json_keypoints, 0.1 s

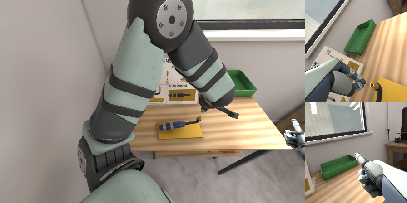R 596 -64 1070, 9 86 -51, 100 -6 7, 0, tips 55 80 67, 19 34 50, 5 31 48, -10 29 45. L 499 178 1045, 2 0 -100, -88 -47 -1, 0, tips 10 -33 103, 18 -36 103, 6 -48 107, -8 -36 47. Base. Head 52 49. Camera 103 60 1488, 41 52 -75, 78 -62 0
{"right": {"points": [585.4, -166.4, 1131.5, 586.5, -63.1, 1069.6, 606.4, -64.3, 1071.0], "thumb": [54.7, 80.0, 67.4], "index": [19.2, 33.8, 49.6], "middle": [4.5, 30.7, 48.1], "ring": [-9.7, 28.6, 44.9]}, "left": {"points": [497.3, 177.8, 1165.2, 490.4, 172.8, 1045.1, 508.0, 182.2, 1045.3], "thumb": [9.9, -32.9, 103.4], "index": [18.2, -35.5, 103.1], "middle": [5.8, -48.4, 107.1], "ring": [-8.2, -35.6, 47.0]}, "base": [0.0, 0.0, 0.000], "head": [0.900, 0.849]}

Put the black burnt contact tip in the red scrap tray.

{"right": {"points": [585.3, -166.3, 1131.7, 586.4, -63.1, 1069.6, 606.3, -64.4, 1071.0], "thumb": [54.1, 80.3, 67.5], "index": [19.6, 37.4, 47.2], "middle": [4.4, 35.5, 45.0], "ring": [-9.9, 31.0, 41.5]}, "left": {"points": [497.2, 177.6, 1166.2, 490.1, 172.8, 1046.1, 507.7, 182.2, 1046.4], "thumb": [11.4, -35.4, 102.9], "index": [17.7, -35.5, 103.2], "middle": [5.2, -44.4, 105.1], "ring": [-8.2, -35.3, 47.3]}}
